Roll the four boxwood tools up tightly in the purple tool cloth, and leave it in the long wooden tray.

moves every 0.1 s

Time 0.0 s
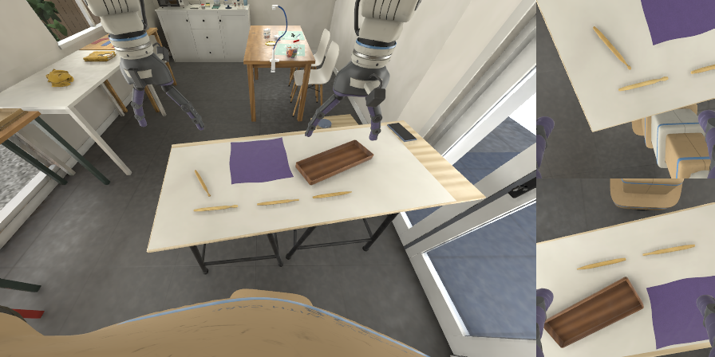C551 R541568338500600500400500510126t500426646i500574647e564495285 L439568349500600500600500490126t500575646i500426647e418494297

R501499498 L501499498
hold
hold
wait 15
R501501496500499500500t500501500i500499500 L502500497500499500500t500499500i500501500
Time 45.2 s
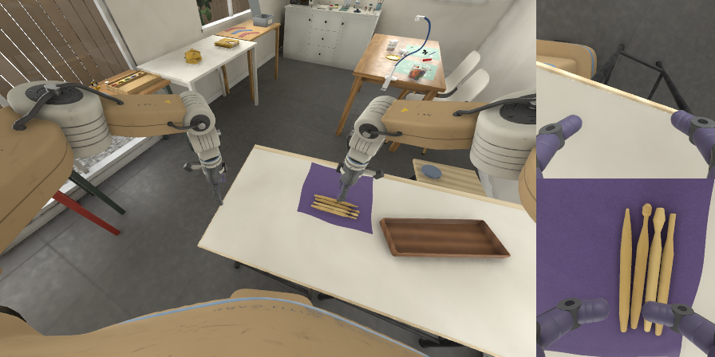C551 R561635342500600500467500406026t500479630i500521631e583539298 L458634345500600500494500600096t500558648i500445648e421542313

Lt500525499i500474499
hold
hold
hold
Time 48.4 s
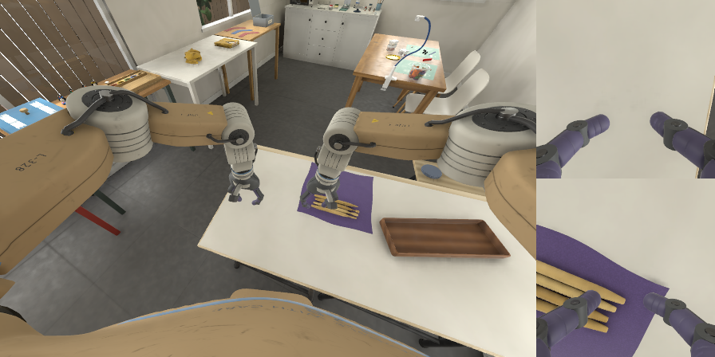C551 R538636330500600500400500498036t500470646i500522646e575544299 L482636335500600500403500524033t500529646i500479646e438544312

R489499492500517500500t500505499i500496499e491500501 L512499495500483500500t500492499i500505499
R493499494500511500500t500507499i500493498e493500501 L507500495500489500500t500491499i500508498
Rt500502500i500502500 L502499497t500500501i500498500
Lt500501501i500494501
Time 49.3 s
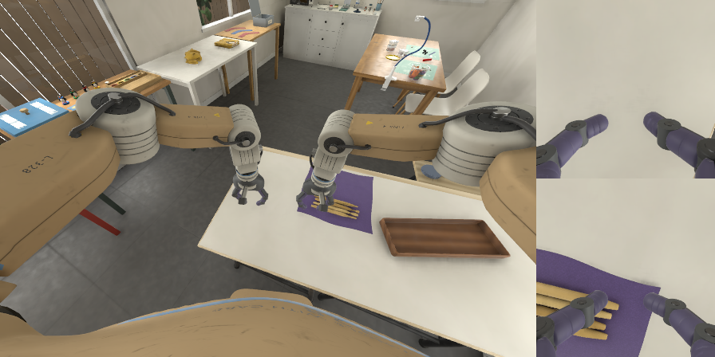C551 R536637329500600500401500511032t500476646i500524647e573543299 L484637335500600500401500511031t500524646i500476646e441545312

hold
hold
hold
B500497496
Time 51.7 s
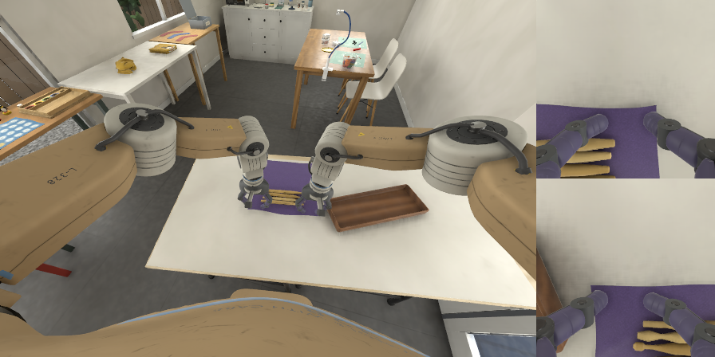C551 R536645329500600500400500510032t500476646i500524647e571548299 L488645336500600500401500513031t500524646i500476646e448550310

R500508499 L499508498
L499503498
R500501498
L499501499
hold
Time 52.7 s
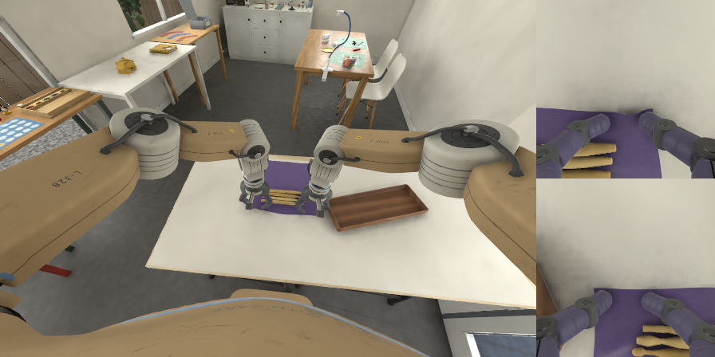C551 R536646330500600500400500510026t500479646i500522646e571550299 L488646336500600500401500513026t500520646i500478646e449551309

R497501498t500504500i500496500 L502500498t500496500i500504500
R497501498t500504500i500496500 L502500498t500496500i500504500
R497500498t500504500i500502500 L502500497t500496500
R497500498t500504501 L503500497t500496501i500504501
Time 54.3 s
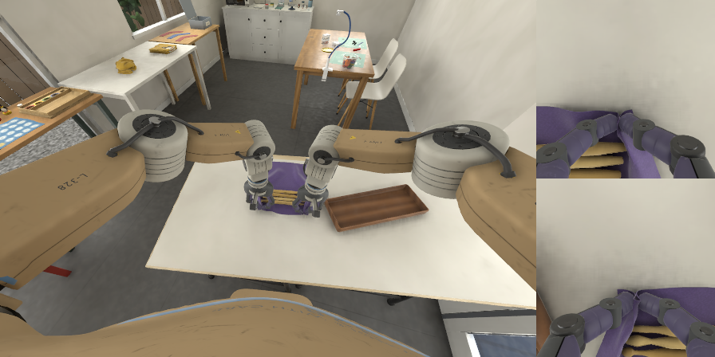C551 R533647330500600500400500510000t500500644i500517645e568550299 L491646336500600500401500513000t500502645i500486646e452552308

hold
hold
hold
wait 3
R500500499
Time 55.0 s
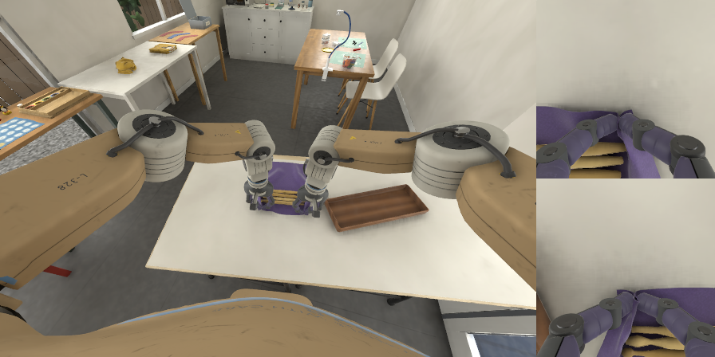C551 R533647330500600500400500510000t500500644i500516645e568550298 L491647336500600500401500513000t500502645i500486645e452552308

R500498496 L499499495
R499495490 L497496489
R498493483 L496493483
R497493476 L495493476
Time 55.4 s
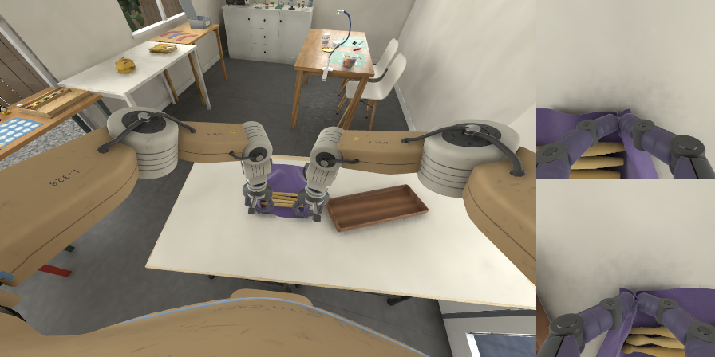C551 R532645325500600500400500510000t500500644i500516645e570550298 L490645331500600500401500513000t500502645i500486645e448551309

R496495471 L494495471
R495497466 L494497466
R494498463 L494498464499499500500
R494498463 L494498463e491498502
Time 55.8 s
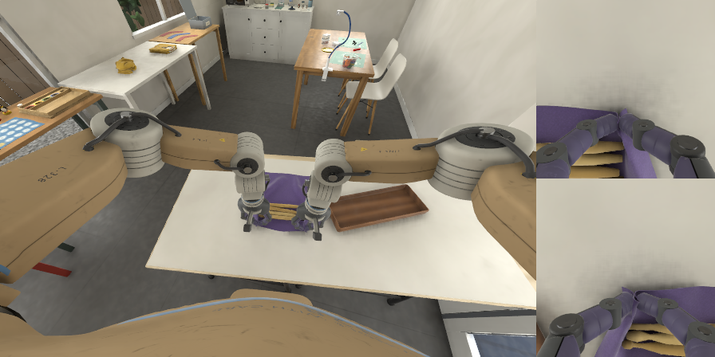C551 R530644314500600501400500510000t500500644i500516645e575551298 L488644319500600500401500512000t500502645i500486645e441552311

R494498463e500500500 L493498462e494495502
R494498463e496495501 L493498462e495498501
R494499462e494496501 L493498462e498501500
R494499462e491497501 L494499463e503498500
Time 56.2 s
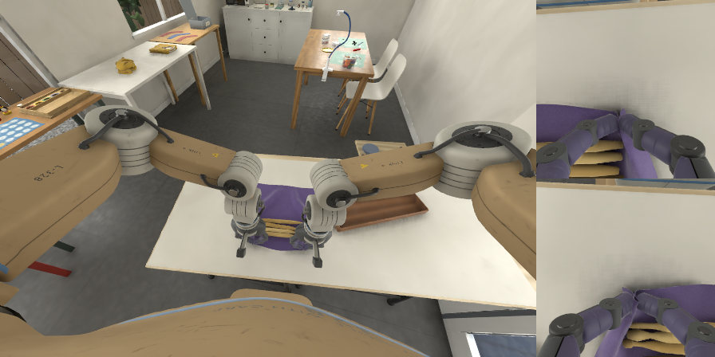C551 R527644296500600501400500510000t500500644i500516645e574550298 L485644302500600500401500512000t500502645i500486645e439551312

R494499463499501500500e488496502 L494499464e506497499
R495498464e487498501 L494498464e506500499
R495498468 L495498468e508498499
R496498473 L495499473499499500500e509495499
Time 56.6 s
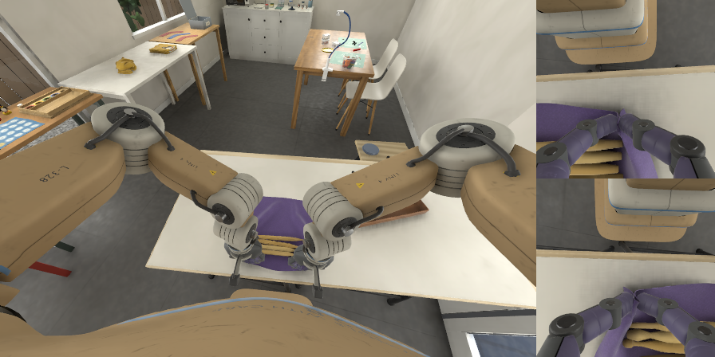C551 R525644283500600500401500511000t500500644i500516645e569550299 L483644288500600500401500512000t500502645i500486645e442550311

R497499482e490499500 L497499481e507496499
R499499490
L499499497
R500499499
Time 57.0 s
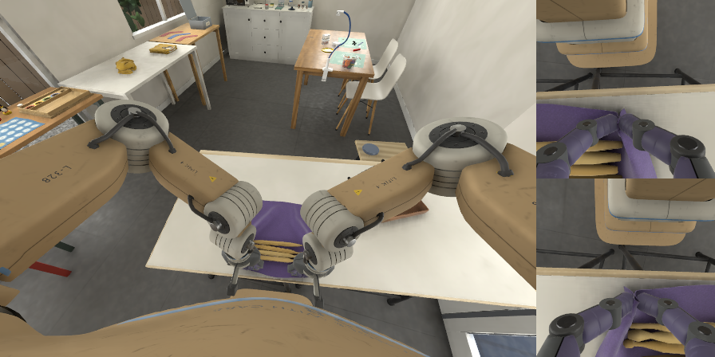C551 R525644279500600500401500511000t500500644i500516645e567549299 L482644285500600500401500511000t500502645i500486645e444549311

hold
hold
hold
L501499499
R501499499 L502499499
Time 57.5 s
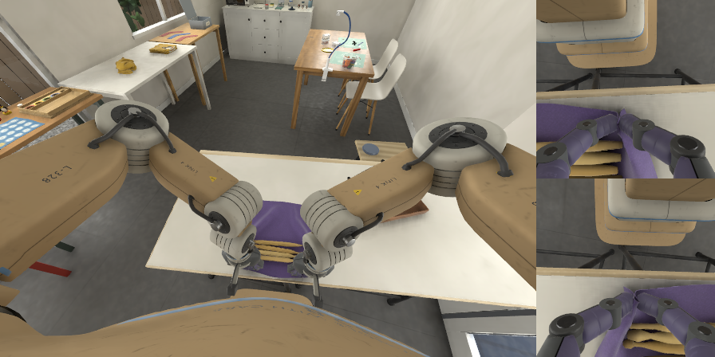C551 R525644279500600500401500511000t500500644i500516645e567549299 L482644285500600499401500511000t500502645i500486645e444549311

hold
hold
hold
hold
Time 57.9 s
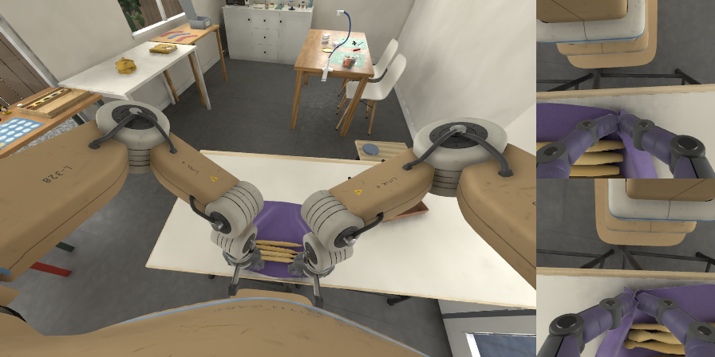C551 R525644279500600500401500511000t500500644i500516645e567549299 L483644285500600499401500511000t500502645i500486645e445549311

R500491505 L501491504
R500484512500501499500 L502483509501501500500
R501481517 L502480515
R502481520 L502481518
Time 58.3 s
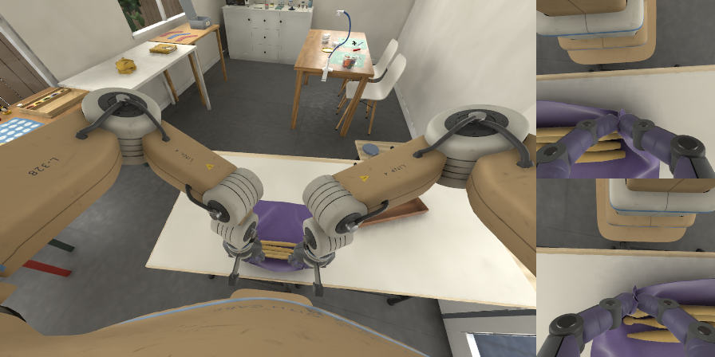C551 R525639284501600500401501511000t500500644i500516645e568545300 L483639289500600500401500512000t500502645i500486645e443545312

R503483523 L503483522
R503486526 L503486525
R503492527 L503492527
R503497527 L503497528
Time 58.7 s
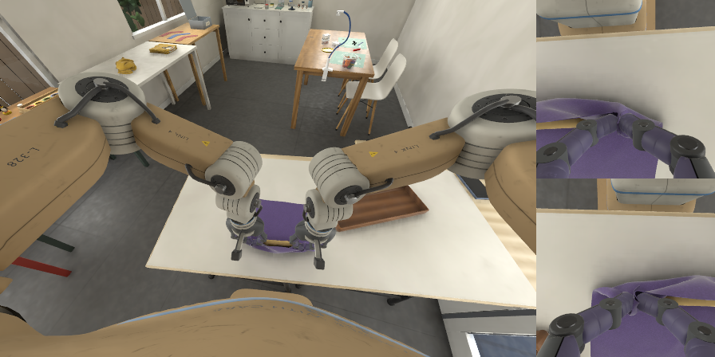C551 R527634296501600499401501512000t500500644i500516645e572540300 L485634301500600500401500512000t500502645i500486645e440540313

R503503527 L503503527
R503508525 L503508525
R502512520 L502512520
R502514514 L501513514501500500500
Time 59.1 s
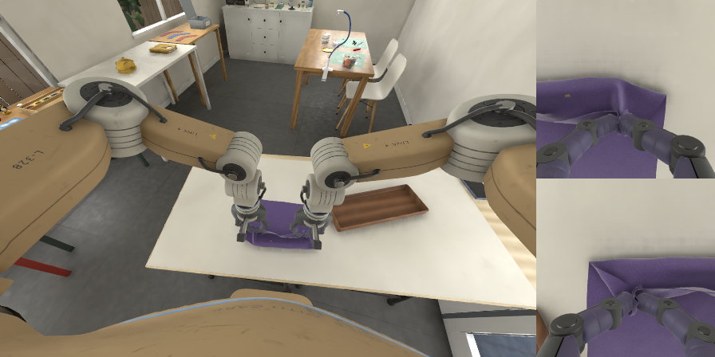C551 R528638306501600499401501511000t500500644i500516645e573541299 L486638311500600500401500512000t500502645i500486645e440541312

R501509507 L501509507
hold
hold
hold
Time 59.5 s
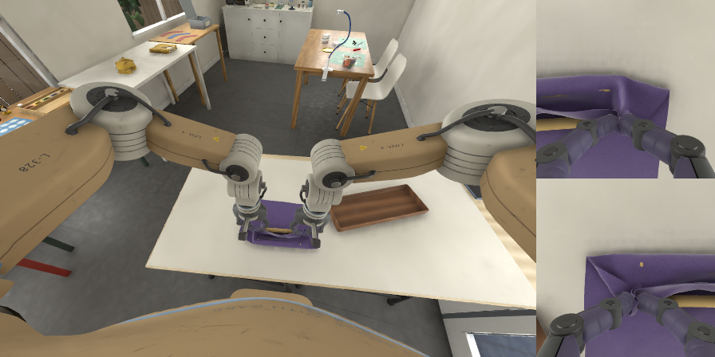C551 R528640308501600500401501511000t500500644i500516645e573543299 L486640312500600500401500512000t500502645i500486645e440543312

hold
R500499499
Rt500512493i500479491 Lt500487493
Rt500503497i500486495 Lt500495496i500514494
Rt500487500i500498499 Lt500510500i500501499
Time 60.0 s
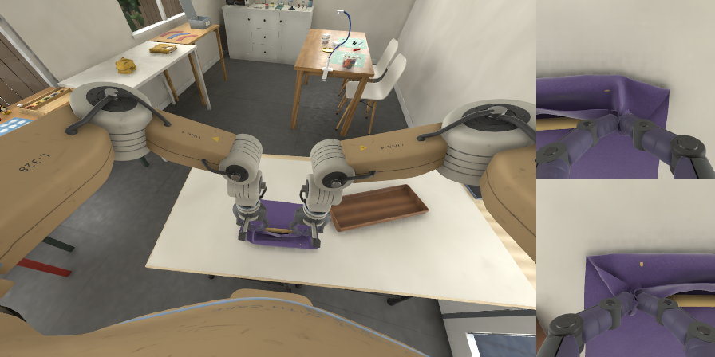C551 R528640308501600500401501512000t500500644i500516645e573543299 L486640312500600500401500512000t500502645i500487645e440543312

Rt500477502i500507502 Lt500521501i500491501
Rt500476502i500510502 Lt500522502i500487502
Rt500484501
Rt500494500 Lt500505500i500494501
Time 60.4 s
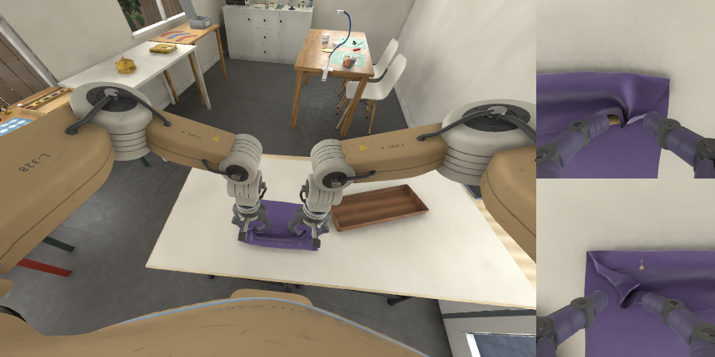C551 R528640308501600500401501512032t500475646i500523647e573543299 L486640312500600500401500512032t500525646i500477647e440543312

hold
R500499500t500501500 L500499500
R501501504 L500501505
R501503509501500501500 L501503509
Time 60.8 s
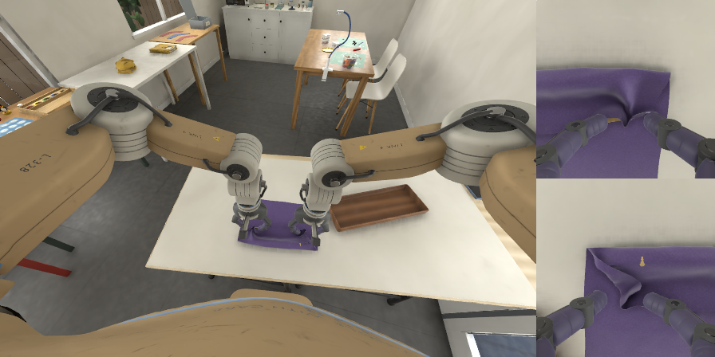C551 R528640309501600500401501512032t500475646i500524647e573543299 L486640314500600500401500512032t500525646i500476647e440543312

R501504513 L501505512
R502505514e496500500 L501506514500499500500
R502506514 L501506515
R501505515 L502505515500500500500
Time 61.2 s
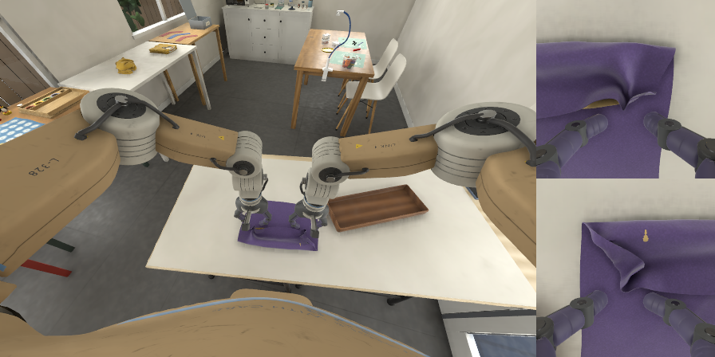C551 R529644315500600500401500512032t500475646i500524647e571544299 L487643320500600500401500511032t500525646i500476647e442545312

R502497516 L502497516
R503486519 L501487519
R505484524501500500500 L500484524502500500500
R508487529502500500500 L498487531
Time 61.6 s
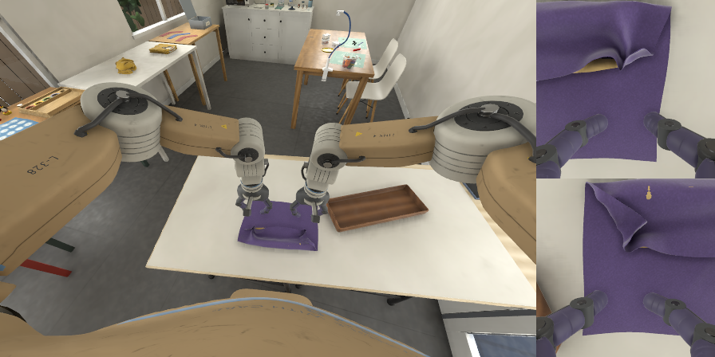C551 R531640325500600501401500511032t500475646i500524647e570542299 L488640330500600501401500511032t500525646i500476647e444543312

R513490536503500500500 L496491538503500500500e513493498
R515493539503500499500 L495493541504500499500
R513495534503500499500 L496494536
R508495523503500500500 L496495525502500500500
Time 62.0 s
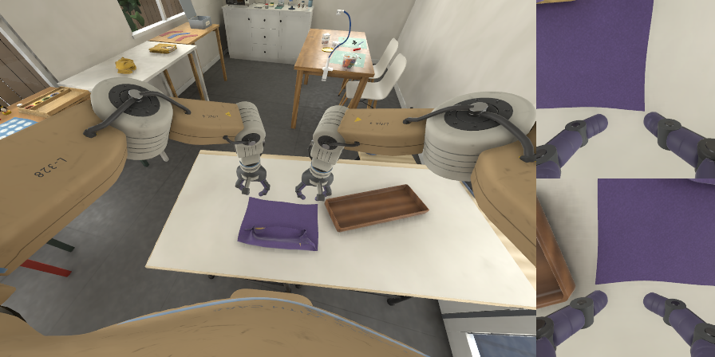C551 R536637340500600504401500511032t500475646i500524647e567541299 L486637346501600503401500511032t500525646i500476647e449541310

R504496511 L498497512502500500500
L499498503
hold
R500499498
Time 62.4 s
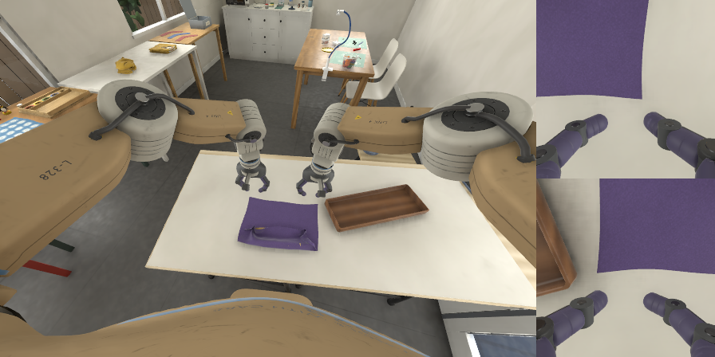C551 R537637342500600505401499511032t500475646i500524647e566541299 L486637348501600505401500511032t500525646i500476647e450542310

hold
hold
R501499498
L499498497
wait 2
L499499498
hold
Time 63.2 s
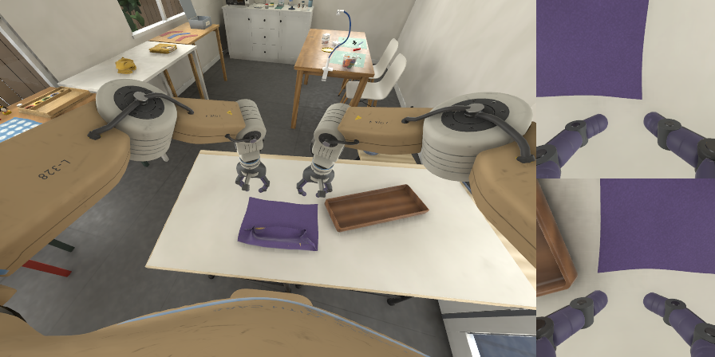C551 R537637342500600505401500511032t500475646i500524647e566541299 L486637348501600505401500511032t500525646i500476647e450541310

R499503493500498500500 L501503494500503500500
R497509485500493499500 L505510489500508500500
R497515483500492499500 L507516487500509500500
R497519487500494500500 L505519489501507500500
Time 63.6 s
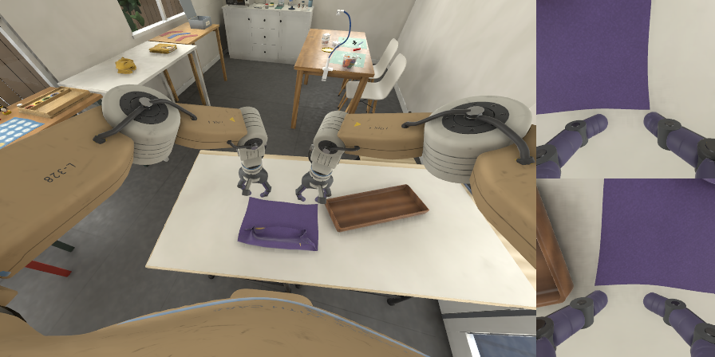C551 R536641338501600505400500504032t500475646i500524647e567543299 L488641345501600505402500520032t500525646i500476647e451544309

R499517493500497500500 L502516494501504500500
R499512496 L500512497
R499505498 L499506499
R500502498
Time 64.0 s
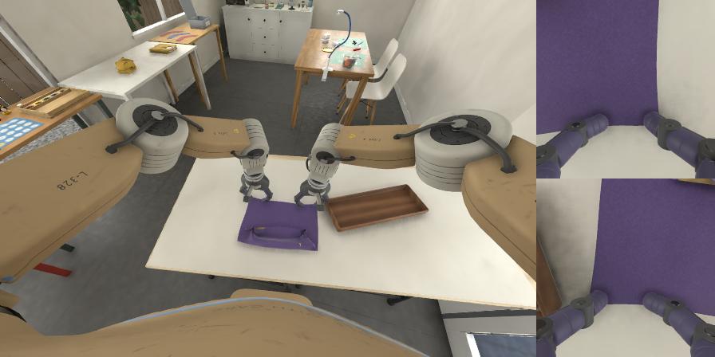C551 R536646337500600505400500502032t500475646i500523646e566547299 L488646344501600505403500523031t500525646i500476646e452548309

L499501498
hold
hold
R500500498t500504500i500496500 Lt500496500i500504500
R499500498 L501501498
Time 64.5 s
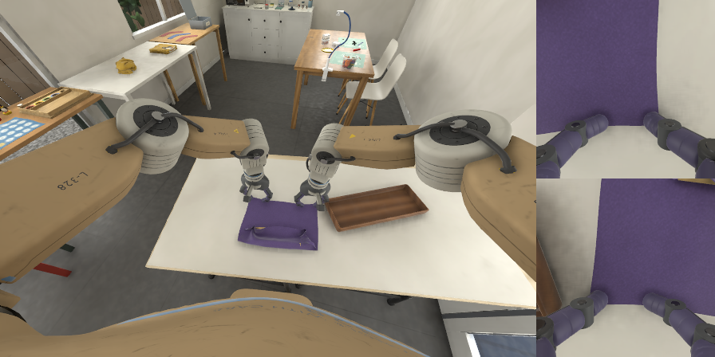C551 R536646337500600505400500502031t500476646i500523646e566547299 L488646344501600505403500523031t500524646i500477646e453548309

R497501498t500504500 L502500498
R497500498t500504500i500496500 L502500497t500496501i500504501
R497500498i500496501 L502500497t500496501i500504501
R497500498t500504501 L502500497
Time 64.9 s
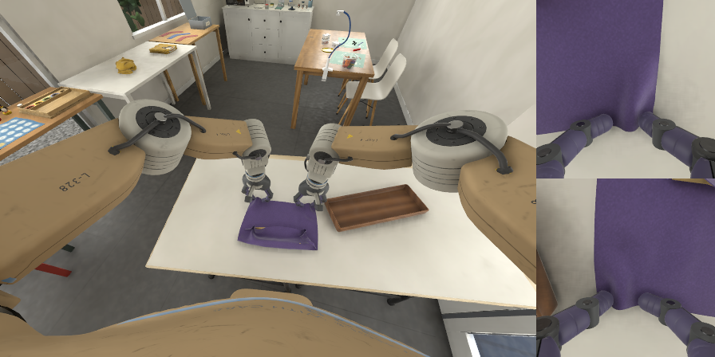C551 R534646337500600505400500501021t500481646i500519646e565547299 L490646344501600506403500523021t500519646i500481646e454548308

R497501498t500504501i500496501 L502500497t500495500i500505500
R497501498t500504500i500496500 L502500497t500494500i500505500
R497501498t500505500i500496500 L503501497t500494500i500505500
R497500498t500505500i500495500 L503500497t500495500i500505500
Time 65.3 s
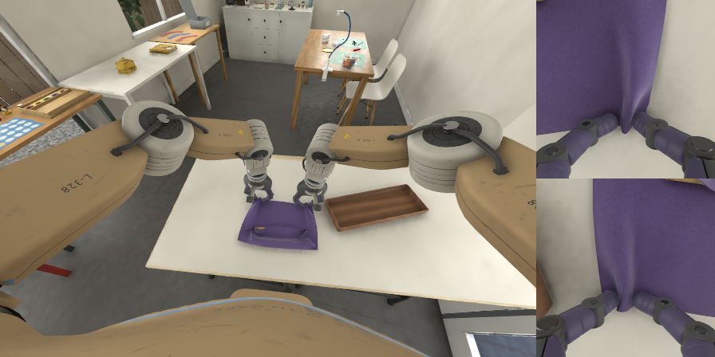C551 R533646337501600505400501502012t500486646i500514646e564547299 L491646344501600506403500523010t500513646i500486646e455548308

R497500498 Lt500495500i500505500
Rt500504500i500496500 Lt500495500i500505500
Rt500504500i500496500 L499501498t500495500i500505500
R500501498t500504500i500496500 Lt500495500i500505500
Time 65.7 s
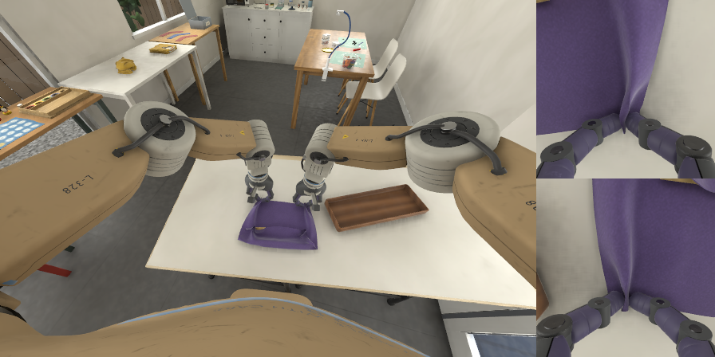C551 R532646337501600505400501501004t500491646i500511646e563547299 L492646343501600506403500523001t500508646i500490647e455548308

Rt500504500i500496500 L499500498t500495500i500501500
Rt500504500i500500501 Lt500495498i500507497
R501501498t500501500i500499500 Lt500489494i500517492
R501501498t500506497i500490496 Lt500483491i500526487
Rt500512494i500480491 Lt500482490i500527486
Rt500517491i500474487
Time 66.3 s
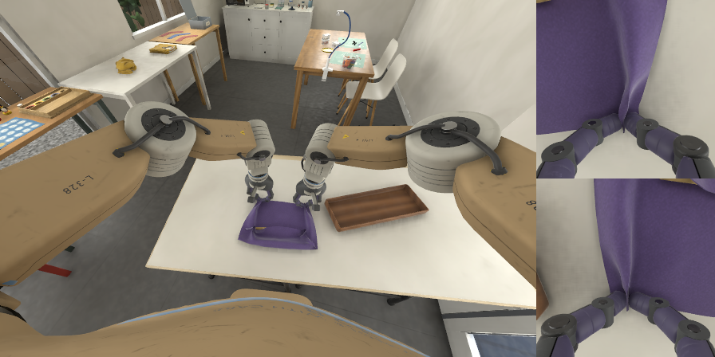C551 R532646337501600505400500501000t500494646i500510647e563547299 L492646344501600506403500523000t500506646i500490647e456548308

Ri500475487
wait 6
R501490497498503500500 L498490495498496500500
R501479494497506501500 L497479491497492500500
R500470490497507501500 L497470486497491500500
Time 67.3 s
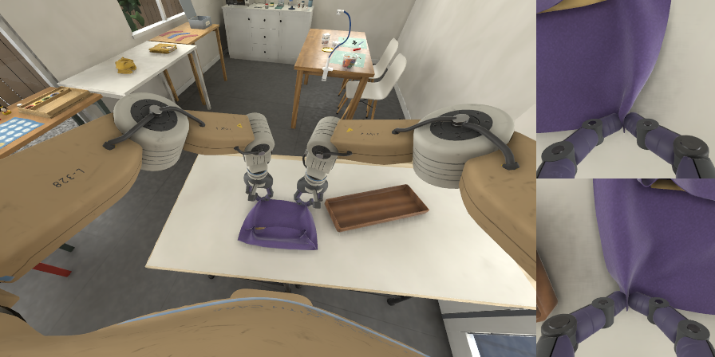C551 R533641335500600503400500507000t500493646i500510647e565545299 L491641341501600503401500516000t500506646i500490647e454545308

R499467484497506500500 L497468480496493501500
R498468479 L496468476497496501500
R497471474 L496470473
R497474470 L496473470
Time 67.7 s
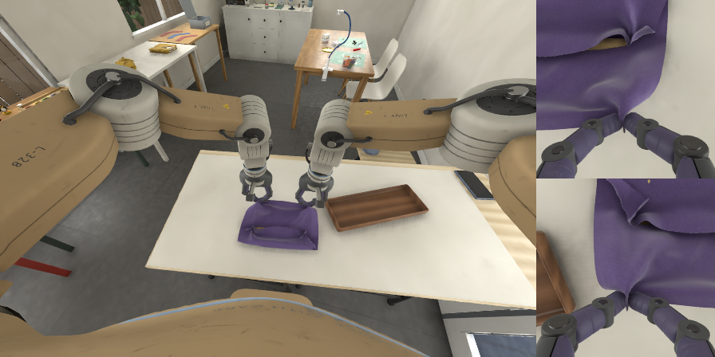C551 R532628327500600501401500511000t500493646i500510647e571537299 L490628332500600501401500511000t500506646i500490647e446537311

R497478468499500500500e511481498 L496478467499500500500e487485502
R497483465e507480498 L496483465e489483501
R496487462e506486498 L495487463e492484500
R496494462e505497499 L495494462e495493500
